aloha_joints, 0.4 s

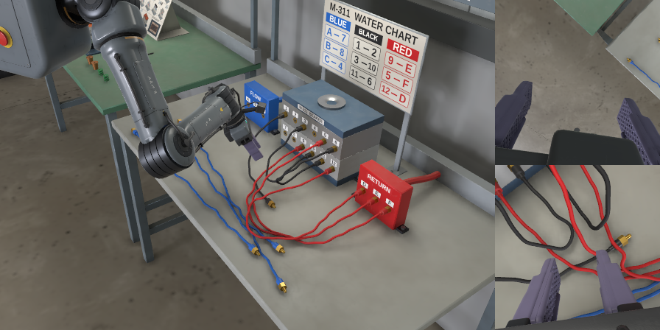R joints -31 34 9 118 -28 -74 -82, 323 -459 933, 26 -40 -88, -83 -55 0, 40. L joints 143 -3 132 72 78 61 -144, 535 396 1439, 0 0 -100, 0 -100 0, 94. Torso joints 589. Base. Camera -764 -975 1771, 72 36 -59, 44 -90 -1
[2.490, -0.054, 2.307, 1.250, 1.354, 1.058, -2.521, 1.00, -0.541, 0.594, 0.165, 2.066, -0.487, -1.298, -1.439, 0.43, 0.589, 0.000, 0.000, 0.000]

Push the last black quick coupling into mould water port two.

[2.490, -0.056, 2.307, 1.251, 1.354, 1.057, -2.521, 1.00, -0.454, 0.542, 0.320, 1.988, -0.992, -1.030, -1.650, 0.43, 0.589, 0.000, 0.000, 0.000]
